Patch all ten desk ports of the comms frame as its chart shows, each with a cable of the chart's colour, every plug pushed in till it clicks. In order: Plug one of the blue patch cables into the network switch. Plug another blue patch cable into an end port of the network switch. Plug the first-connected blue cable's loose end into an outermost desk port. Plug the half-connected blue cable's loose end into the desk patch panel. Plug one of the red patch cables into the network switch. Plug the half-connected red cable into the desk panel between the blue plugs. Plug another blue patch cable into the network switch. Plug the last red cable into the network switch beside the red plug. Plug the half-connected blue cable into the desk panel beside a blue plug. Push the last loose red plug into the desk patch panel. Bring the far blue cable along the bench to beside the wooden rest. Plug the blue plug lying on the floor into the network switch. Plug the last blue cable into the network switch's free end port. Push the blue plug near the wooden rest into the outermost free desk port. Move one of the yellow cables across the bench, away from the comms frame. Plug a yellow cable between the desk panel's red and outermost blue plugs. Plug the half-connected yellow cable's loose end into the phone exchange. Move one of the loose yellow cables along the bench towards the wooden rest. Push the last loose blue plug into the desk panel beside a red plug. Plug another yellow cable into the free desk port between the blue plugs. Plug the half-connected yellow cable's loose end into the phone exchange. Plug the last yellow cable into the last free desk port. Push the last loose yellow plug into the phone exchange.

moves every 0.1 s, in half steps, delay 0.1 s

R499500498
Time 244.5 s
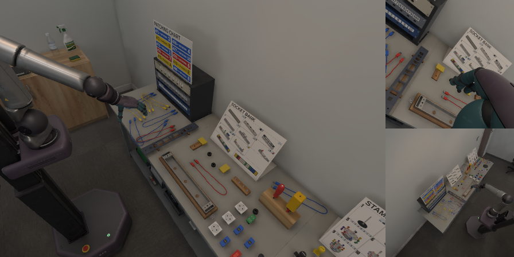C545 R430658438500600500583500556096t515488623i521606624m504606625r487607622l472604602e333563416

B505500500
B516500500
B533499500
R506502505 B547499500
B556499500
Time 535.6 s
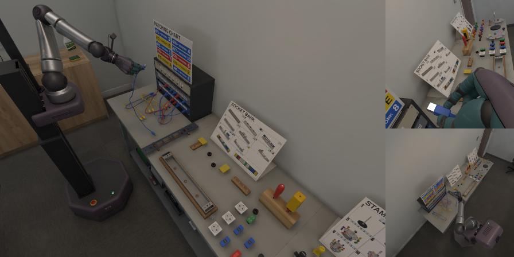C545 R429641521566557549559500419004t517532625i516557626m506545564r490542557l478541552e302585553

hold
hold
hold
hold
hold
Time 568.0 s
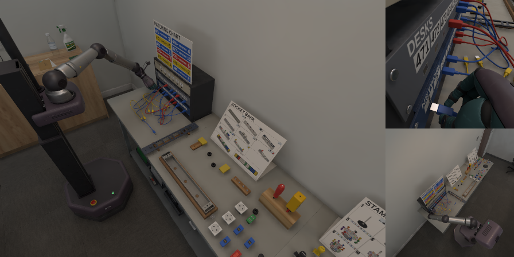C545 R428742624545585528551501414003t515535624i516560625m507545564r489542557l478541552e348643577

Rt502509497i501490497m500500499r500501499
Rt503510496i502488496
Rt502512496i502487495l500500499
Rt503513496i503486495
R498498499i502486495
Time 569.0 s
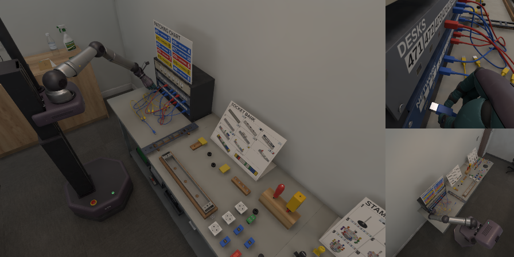C545 R426741623545585528552501414002t516535624i516559625m507545563r490543556l478541551e347640578

Rt500505499r500500501l501500501
hold
Rm500500501
R499502498
R499508496501500498500
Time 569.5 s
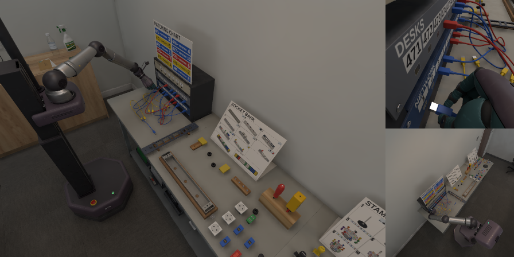C545 R426741623545585528552501414003t516534624i516559625m507545564r490543557l478541552e347640578

R501512498503500497500
R504508499
R507502502
R509496504
R509496504
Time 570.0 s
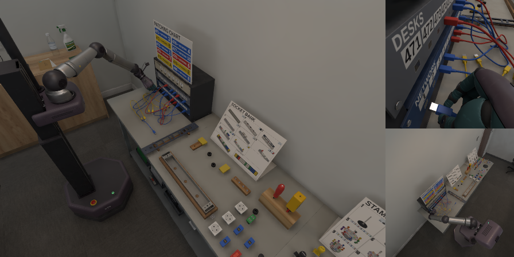C545 R427743623546584529552502414003t516534624i516559625m507545564r490543557l478541552e347642578

R509496504
R507496504
R504492501
R502490499t502507498i501492497
R499490498t503508498i501490497
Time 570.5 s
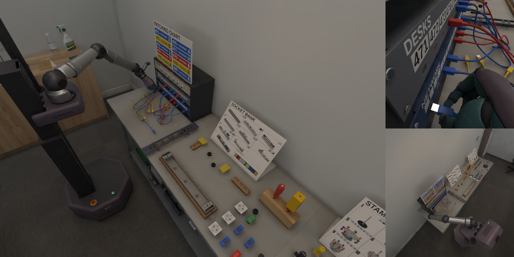C545 R429742624546584529551502414003t514535624i516560626m507545564r490543557l478541552e348643577

Rt503510497i501489496m500500499r500500499
Rt503511496i502488496l500500499
Rt503513496i502487495
Rt503512497i502488496r500500499
Rt503506499i501493498
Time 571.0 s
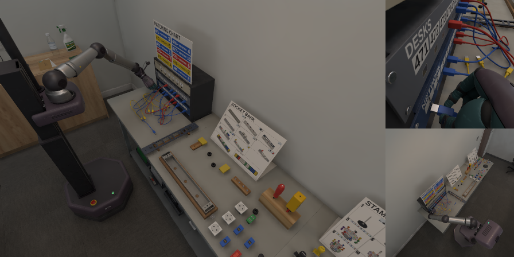C545 R429742624546584529552502414002t515535624i516559625m507545563r490543556l478541551e348642577

R496498495i501494498
R486498489t503507497i501492497
R483498486t503509497i502491497e485488504
Rt502506498i501495498e488492503
Rt501506499m499500501r500500501l501500501
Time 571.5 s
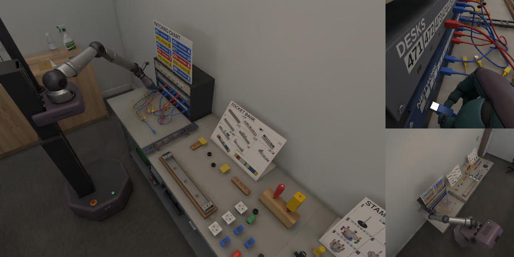C545 R427741623546584529552502414003t517534624i516559625m507545563r490543556l478541551e347641578

hold
hold
hold
hold
hold
R500506494501492504500
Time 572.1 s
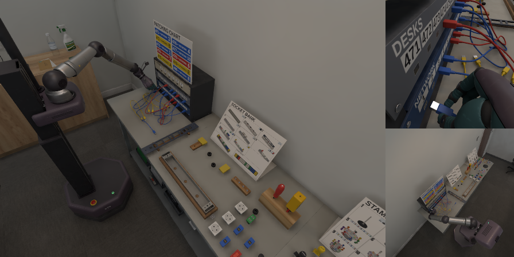C545 R427741623546584529552502414003t517534624i516559625m506545564r490543557l478541552e346640578

R504512493500484508500
R507512494t499505498m500500501l500500501
R508506500
R507500504
R507498504
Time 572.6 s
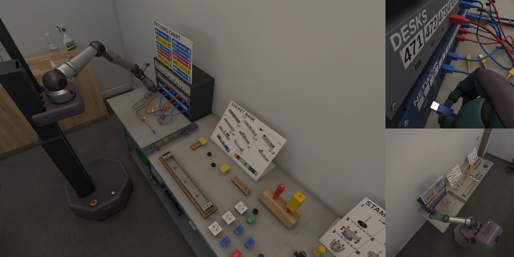C545 R428744622541585532557503418003t516534624i516559625m506545565r490543557l478541552e348639577

R509496504
R509496504
R505492503
R502490499
Rt502507498i501493498m500500499
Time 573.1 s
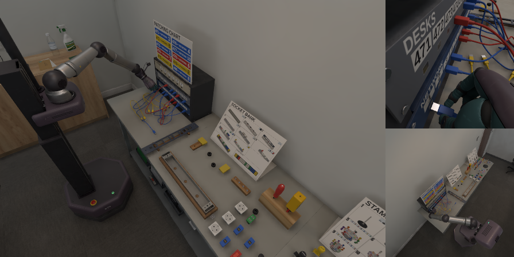C545 R429743624541585532557504418003t515534624i516559625m506545565r490543557l478541552e349641577

R499492498t502509498i501491498l500500499
Rt502510497i501490497m500500499r500500499
Rt503511496i502488496
Rt502513496i502487495m500501499
Rt501508498i501491497
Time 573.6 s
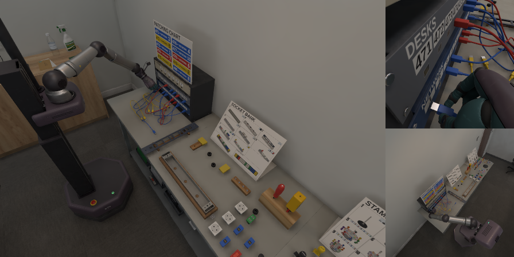C545 R429742624541585532557504418002t516535624i516559625m506545564r490543556l478541552e349640576

R496498495t501505499i501495499
R489498491m500499501l501500500
R483498486r500500501
R486498487i501494498l501500501e483492505
R493498490e490496503
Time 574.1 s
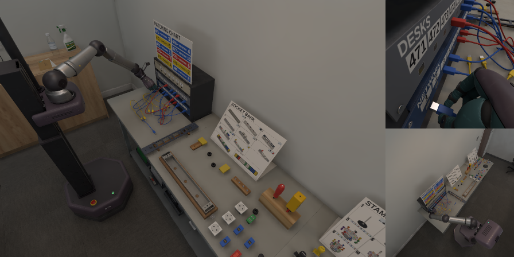C545 R427742622541585532557504418003t516534624i516560626m506544564r490543557l478541552e348638577

Re492502502
hold
hold
hold
hold
R499496504499502498500
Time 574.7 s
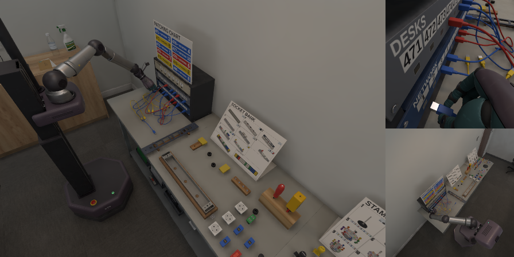C545 R427742622541585532557504418003t516534624i516559625m506544564r490543557l479541552e347638577

R501496510499506496500
R503496512
R507496508
R508496506
R507496504
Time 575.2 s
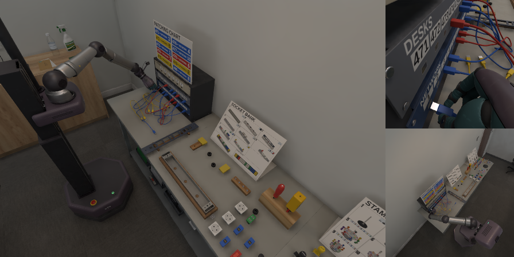C545 R428742624543585531555502417003t516534624i516559625m506544564r490543557l479541552e347641577

R505494503
R502488499499500498500
Rt501507498i501492498
Rt502508497i501491497r500500499l500500499
Rt502510497i501489496m500501499
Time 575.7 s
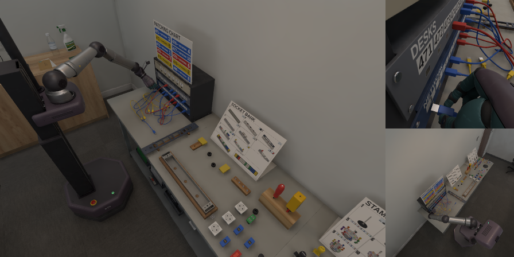C545 R428741624544585530555501417002t515535624i516559625m506544564r490543557l478541552e347641577

Rt502511497i502488496
Rt502513496i502487496
Ri502487495
Rr500501499
Rl500501499
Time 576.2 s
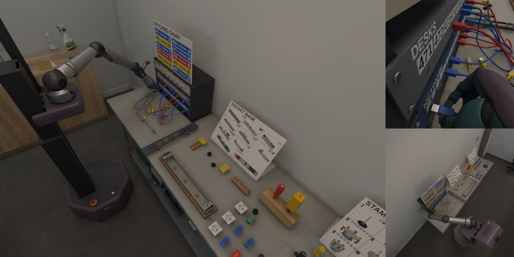C545 R429741624544585530555501417002t515535624i516559625m506545563r490543557l478541551e347641577

hold
hold
hold
R494498493t503514495
R488498489502502499500
R488504487506512498500t503511496i502489496
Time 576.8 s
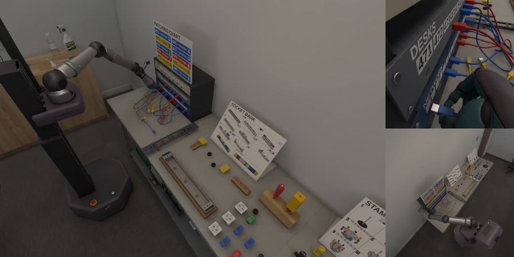C545 R428740624544585530555501417002t516535624i516559625m506545563r490544556l478542551e347641577

R493510490510520497500t501506498i501493498
R500510494508520498500t501505499i501495499r500499501l501499501
R505506496m500500501
R506500500
R504498501t500505498l500500501
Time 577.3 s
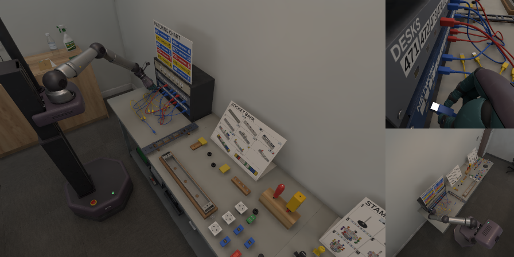C545 R428742623548583529546504411003t517534624i516560625m506545563r490543557l478541551e348643578

R502498501
hold
hold
hold
hold
hold
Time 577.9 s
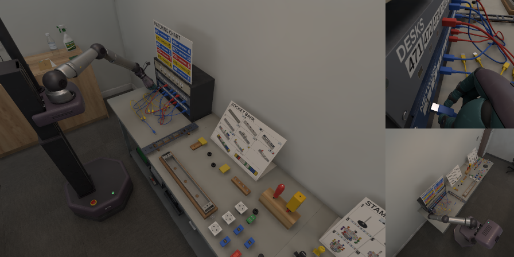C545 R428742624548583529546504411003t516534624i516560625m506545564r490543557l478541552e348644577

R499500498
R499504498
hold
hold
hold
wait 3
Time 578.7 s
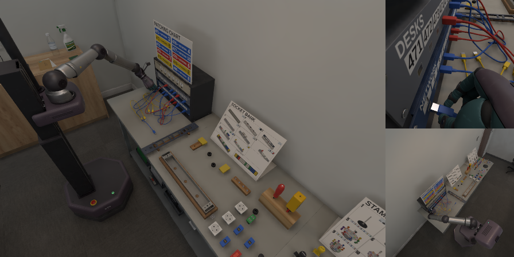C545 R428743624548583529546504411003t516534624i516559625m506545564r490543557l478541552e348645577

R499496496
R499494498
hold
R502496501
R504496501
R504498501
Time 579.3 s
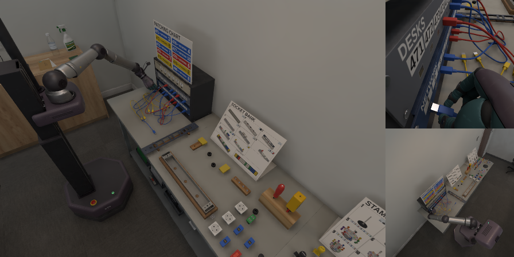C545 R429742624548583529546504411003t516534624i516560625m506545564r490543557l478541552e348644577

R504496499i501493498m500499501r500500501
hold
hold
hold
R498498499i501492497
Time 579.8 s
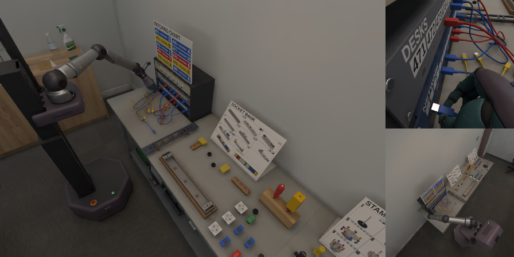C545 R429742624548583529546504411002t516535623i516560625m506544564r490543558l478541552e349645577

Rt502507499i501491497m500501500r499500499
R496498499t502508498i502490496m500501499l500500499
Rt501505499i501494498
R500498500l501500500
R502498501m500500501
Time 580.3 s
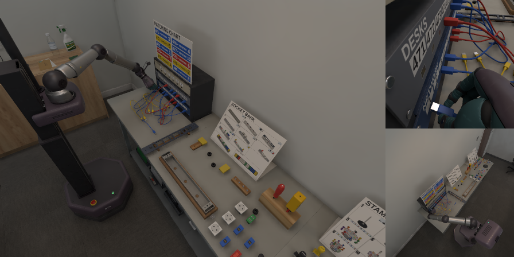C545 R429742624548583529546504411003t516534624i516559625m506545564r489542557l478541552e348645577

R504498501
hold
Rt501507498i501492498
Rt501508498i501491497m500500499
Rt502509497i502489496l500500499
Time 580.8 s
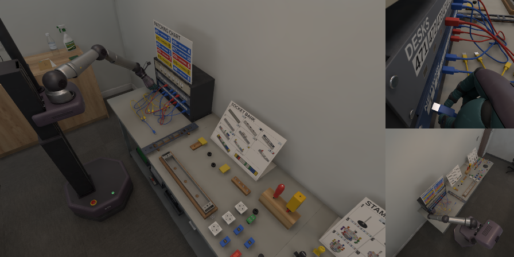C545 R429742625548583529546504411003t516535624i516559625m506545564r489542557l478541552e349645577

Rt502511497i502487496r500501499
R501496498502498499500t502513496i502486495m500500499
R503494497502496499500
R505492496502494499500l500501500
R505492496501492498500
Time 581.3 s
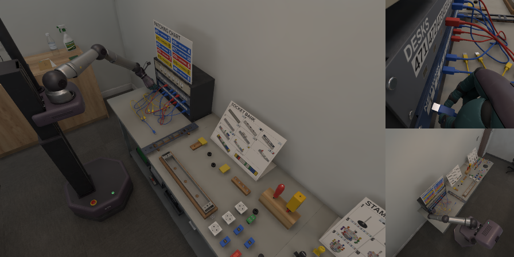C545 R429742625548583530547505412002t516535624i516559625m507545563r490543556l478541551e349645577

R506492498503492497500
R506494498503492495500
hold
hold
hold
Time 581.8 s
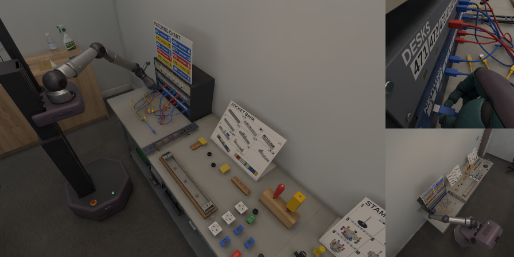C545 R430741624548582533552505414002t515535624i516559625m507545563r490543556l478542551e348642577

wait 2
R502494499t504516494i503483493
Rt505526489i505474487m500500501l501499500
Rt506529487i506471485
Ri506471485m499500500l501500500
R504494501m500500499
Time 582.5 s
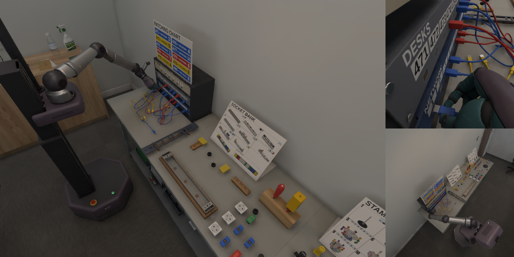C545 R430741624548581533552505414001t515536624i516558625m507545563r490543556l478541551e348642577

R507494504
R508496506
R511496509
R509496510
R511496509
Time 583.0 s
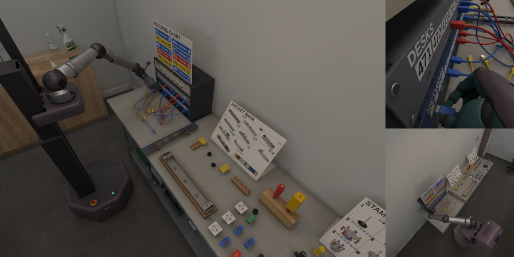C545 R431741625548582533551504414001t515536624i516558625m507545563r490543556l478542551e348643577

R512496511
R514498513
R515498514
R513498517
hold
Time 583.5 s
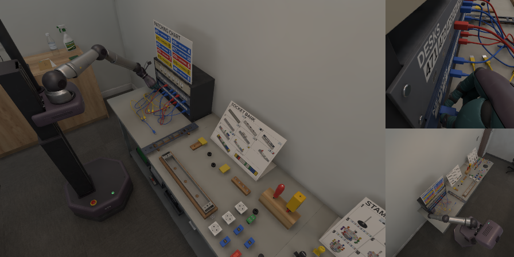C545 R432741626548582532551504414000t513536623i516559625m507545563r490543556l478542551e350645577

Rt506528487
hold
R509498510
hold
R507498508t505521492i504476490
R501498504t502507498i501492498
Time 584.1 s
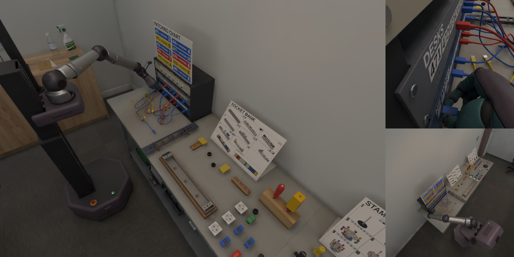C545 R433741627548582532551504414000t511538623i516560625m507545563r490543556l478542551e350646577

R498496501500500500500t501499500i499501500
R500496500t500496500i498502499
R496494495t501494500i500503499
R484478488t502490501i500505500m500499505r500498503l500498504e481470506
R469456478t502492501i499506500m500499504r500499503l500499503
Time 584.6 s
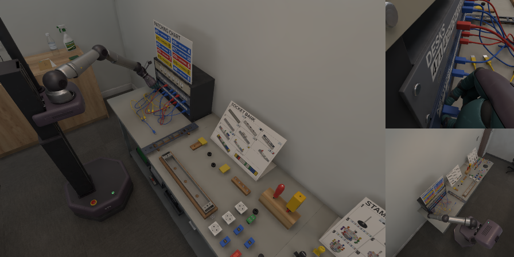C545 R432740627548582532551504414009t512532623i516566625m507544564r490543557l478541552e349644577

R451434467499502498500t502495501i499502500m500498508r500498506l501498505
R437422454499504498500t502498501m500498505r500499504l500500503
R422418448499504496500m500499504r500500503l500500503
R414418442499506496500m500500502r500500502l500500502e424394489
R409422439499508496500r500500502e420402484
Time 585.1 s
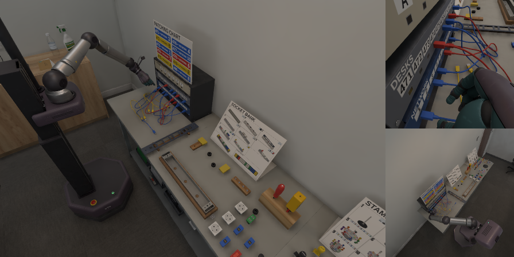C545 R420726619549581532550503413014t515526624i515568625m507542571r490541563l478540557e340626577

R409424437499510496500m500501502r500500502l501500501e423410479
R415428429499514496500r500500502l501500501e433418472
R424432418496518495500e442424467
R445444404497528497500m499501501r500499501l500499501e461436468
R464454392497536497500
